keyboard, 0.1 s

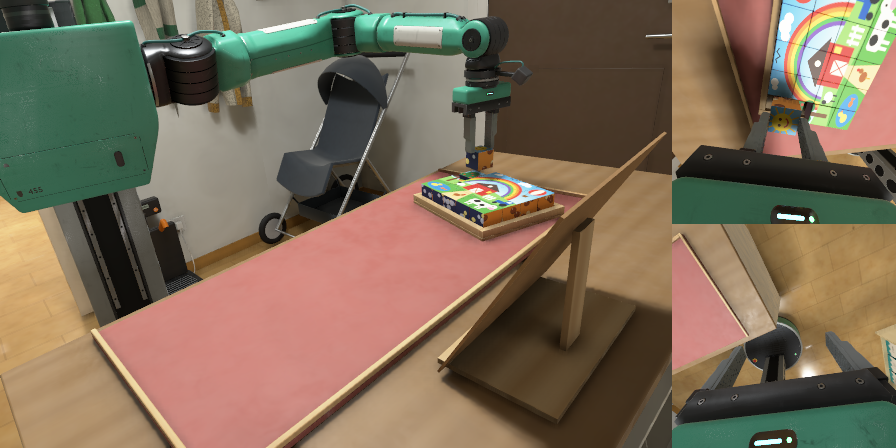R -500 55 373, 0 100 0, -89 0 -46, 110. L 274 268 937, -1 100 1, -91 -1 -41, 39. Base. Camera 385, -4 41 91, 99 11 0

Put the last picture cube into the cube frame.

L> d6 f1 w5 x4
